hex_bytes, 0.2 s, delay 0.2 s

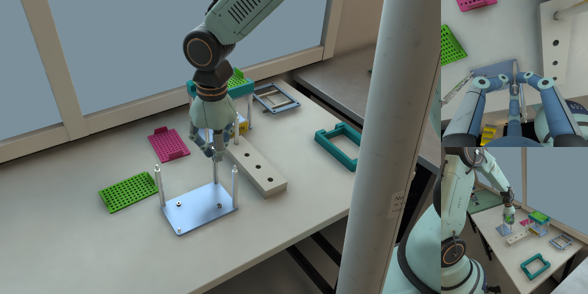R -23 533 628, 1 100 1, 97 0 -26, 7, tips 0 -11 146, 10 6 146, -10 6 146. Base. Camera 634, -1 64 77, 100 2 0

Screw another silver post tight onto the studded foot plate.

800800800803802574EA98007BC80D85281D8107BF82880C800800800
